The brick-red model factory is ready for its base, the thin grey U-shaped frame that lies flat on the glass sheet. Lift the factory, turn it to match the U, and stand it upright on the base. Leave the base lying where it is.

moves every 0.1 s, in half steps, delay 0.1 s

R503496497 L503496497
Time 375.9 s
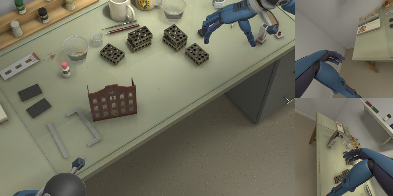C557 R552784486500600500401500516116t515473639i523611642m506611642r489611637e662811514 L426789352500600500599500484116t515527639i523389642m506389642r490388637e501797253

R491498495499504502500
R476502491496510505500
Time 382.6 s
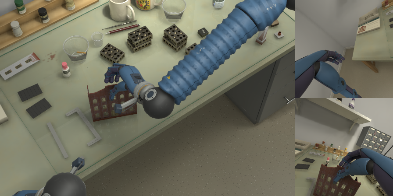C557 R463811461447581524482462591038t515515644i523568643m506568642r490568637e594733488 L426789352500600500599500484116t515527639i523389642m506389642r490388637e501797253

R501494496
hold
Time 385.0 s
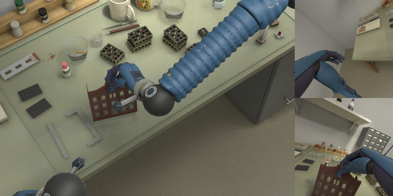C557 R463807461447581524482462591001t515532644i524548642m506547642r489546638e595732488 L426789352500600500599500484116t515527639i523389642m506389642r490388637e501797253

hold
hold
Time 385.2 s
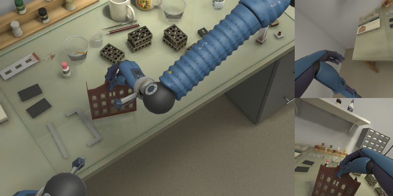C557 R463805461447581524482462591000t515532644i523548643m506547642r489546638e596731488 L426789352500600500599500484116t515527639i523389642m506389642r490388637e501797253

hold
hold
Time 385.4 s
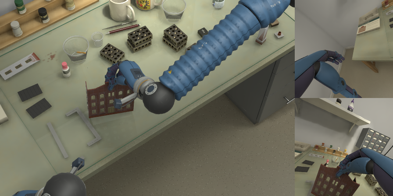C557 R463805461447581524482462591000t515532644i523548643m506547642r489546638e596731488 L426789352500600500599500484116t515527639i523389642m506389642r490388637e501797253

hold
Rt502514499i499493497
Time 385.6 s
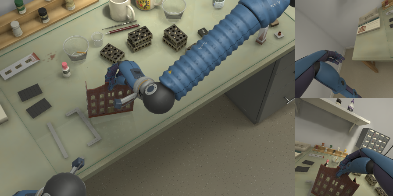C557 R463805461447581524482462591000t515532644i523548643m506547642r489546638e596731488 L426789352500600500599500484116t515527639i523389642m506389642r490388637e501797253

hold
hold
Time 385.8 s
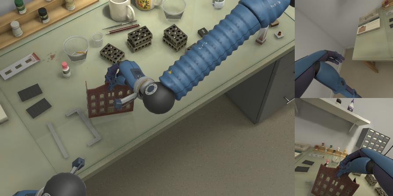C557 R463805461447581524482462591000t515532644i523548643m506547642r489546638e596731488 L426789352500600500599500484116t515527639i523389642m506389642r490388637e501797253

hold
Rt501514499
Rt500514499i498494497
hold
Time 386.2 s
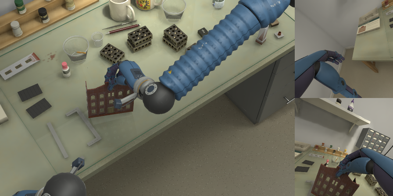C557 R463805461447581524482462591000t516532644i523548643m506547642r489546638e596731488 L426789352500600500599500484116t515527639i523389642m506389642r490388637e501797253

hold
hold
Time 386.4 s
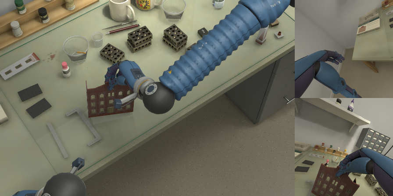C557 R463805461447581524482462591000t515533644i523549643m506547642r489546637e596731488 L426789352500600500599500484116t515527639i523389642m506389642r490388637e501797253

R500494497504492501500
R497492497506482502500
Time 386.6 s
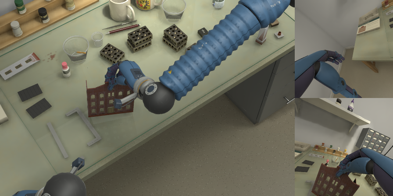C557 R463805461447581524482462591000t515533644i523549643m506547642r489546637e596731488 L426789352500600500599500484116t515527639i523389642m506389642r490388637e501797253

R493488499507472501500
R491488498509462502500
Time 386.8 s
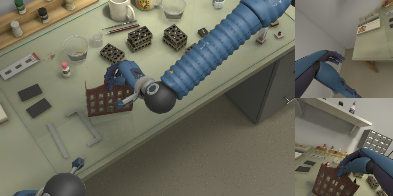C557 R462805461445581522477460588000t515533644i523549643m506547642r489546637e598732489 L426789352500600500599500484116t515527639i523389642m506389642r490388637e501797253

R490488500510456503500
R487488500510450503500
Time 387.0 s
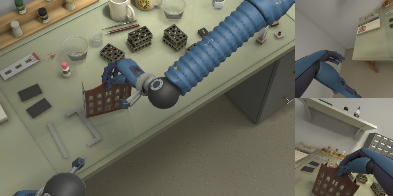C557 R461804461442580517465457583000t515533644i523549643m506547642r489546637e602733492 L426789352500600500599500484116t515527639i523389642m506389642r490388637e501797253

R486488498509448505500
R484492500508448506500
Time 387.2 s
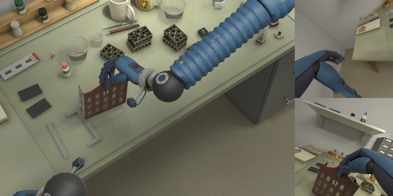C557 R459803461439579510452453574000t515533644i523549643m506547642r489545637e607736495 L426789352500600500599500484116t515527639i523389642m506389642r490388637e501797253

R483492499506446505500
R482492500506446505500
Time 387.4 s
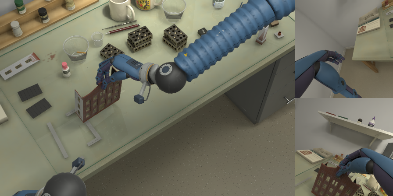C557 R458803460437578503442451565000t515533644i523549643m506547642r489545637e612740499 L426789352500600500599500484116t515527639i523389642m506389642r490388637e501797253

R482492500503446505500
R482494500502446504500
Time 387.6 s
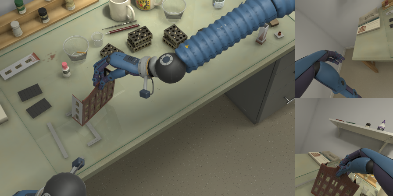C557 R455803460437577490429448548000t515533644i523549643m506547642r489545637e615743502 L426789352500600500599500484116t515527639i523389642m506389642r490388637e501797253

R482496500502446501500
R482496500500446500500
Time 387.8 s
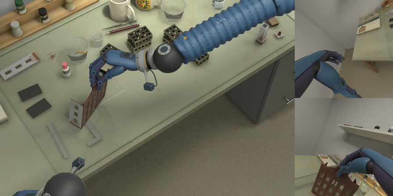C557 R453802460439576478422447533000t515533644i523549643m506547642r489545637e617745503 L426789352500600500599500484116t515527639i523389642m506389642r490388637e501797253

R479496501501446498500
R479498501503448497500
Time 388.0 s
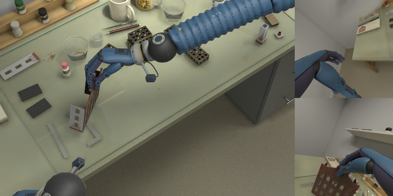C557 R451803459445577467417447516000t515533644i523549643m506547642r489545637e615744502 L426789352500600500599500484116t515527639i523389642m506389642r490388637e501797253

R480500499501448496500e431494471
R480502499501448493500e419506469
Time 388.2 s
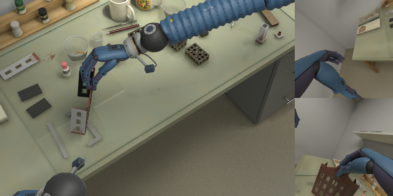C557 R449803459453578458415448499000t515533644i523549643m506547642r489545637e610741499 L426789352500600500599500484116t515527639i523389642m506389642r490388637e501797253

R480502499504448493500
R483502496504448493500
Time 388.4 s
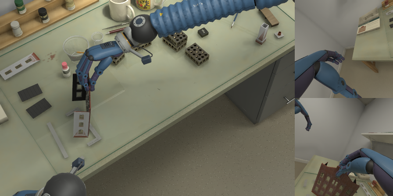C557 R447804459464579450415450482000t515533644i523549643m506547642r489545637e603741496 L426789352500600500599500484116t515527639i523389642m506389642r490388637e501797253

R485504496504454493500
R488504495504462495500
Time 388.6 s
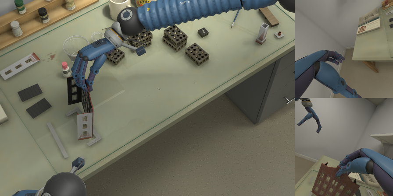C557 R446805459473580447418452470000t515533644i523549643m506547642r489545637e594742492 L426789352500600500599500484116t515527639i523389642m506389642r490388637e501797253

R494500495503472497500
R498500496503482497500
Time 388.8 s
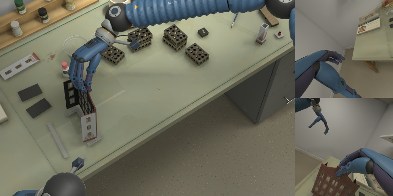C557 R444806458486582444424455453000t515533644i523549643m506547642r489545637e586743488 L426789352500600500599500484116t515527639i523389642m506389642r490388637e501797253

R500498497501490498500 L504496498
R501496498
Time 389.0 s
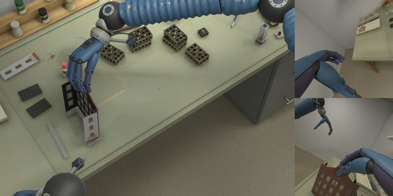C557 R444807458491582444427456447000t515533644i523549643m506547642r489545637e582744486 L426789352500600500599500484116t515527639i523389642m506389642r490388637e501797253

hold
R503494497
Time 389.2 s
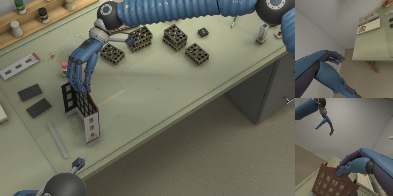C557 R444807458492582444428456446000t515533644i523549643m506547642r489545637e581745486 L426789352500600500599500484116t515527639i523389642m506389642r490388637e501797253

hold
R506498499502500501500
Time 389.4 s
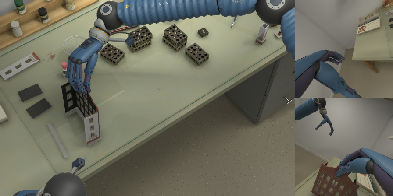C557 R444807458492582444428456446000t515533644i523549643m506547642r489545637e581745486 L426789352500600500599500484116t515527639i523389642m506389642r490388637e501797253

R509502502503498503500
R506504502
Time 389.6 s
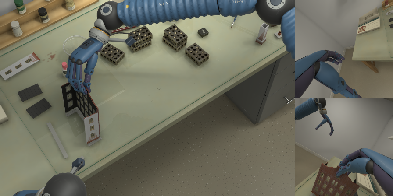C557 R444807458492583444428456446000t515533644i523549643m506547642r489545637e581745486 L426789352500600500599500484116t515527639i523389642m506389642r490388637e501797253

R503504500
R501502498 L501496496
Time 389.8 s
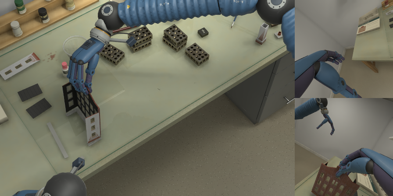C557 R445808459492583445429456445000t515533644i523549643m506547642r489545637e582745486 L426789352500600500599500484116t515527639i523389642m506389642r490388637e501797253

R503502497
hold
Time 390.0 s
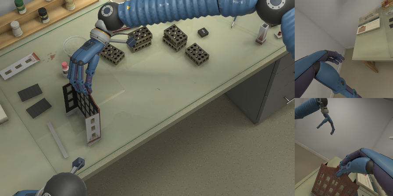C557 R445809459492583445429456445000t515533644i523549643m506547642r489545637e581746486 L426789352500600500599500484116t515527639i523389642m506389642r490388637e501797253

R504500498
R503500500
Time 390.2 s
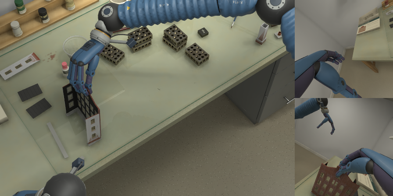C557 R445809459492583445429456445000t515533644i523549643m506547642r489545637e582746486 L426789352500600500599500484116t515527639i523389642m506389642r490388637e501797253

R501502498
R501504496
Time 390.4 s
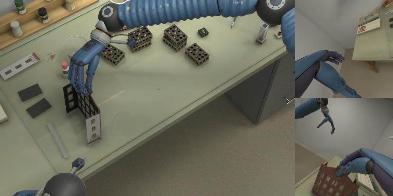C557 R445810459492583445429456445000t515533644i523549643m506547642r489545637e582746487 L426789352500600500599500484116t515527639i523389642m506389642r490388637e501797253

R499508494501500498500
R496508492504500495500
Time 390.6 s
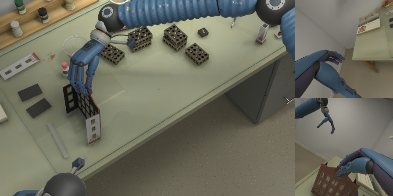C557 R445810459492583445429456445000t515533644i523550643m506547642r489545637e581746487 L426789352500600500599500484116t515527639i523389642m506389642r490388637e501797253

R492506491505500494500 L501498498
R491504490505500494500
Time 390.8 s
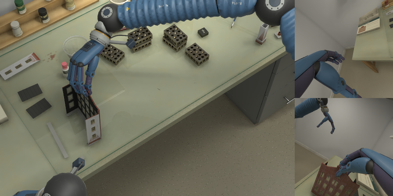C557 R445810459492583445429457445000t516534644i523550643m506547642r489546637e580746486 L426789352500600500599500484116t515527639i523389642m506389642r490388637e501797253

R492502488504500493500
R495498491504500495500
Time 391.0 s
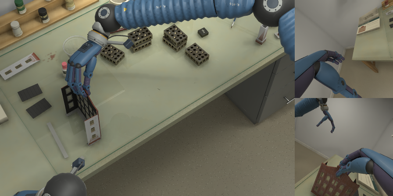C557 R443810458495585447427460444000t516534644i523550643m506547642r489546637e578745484 L426789352500600500599500484116t515527639i523389642m506389642r490388637e501797253

R498496493503500497500
R501496496
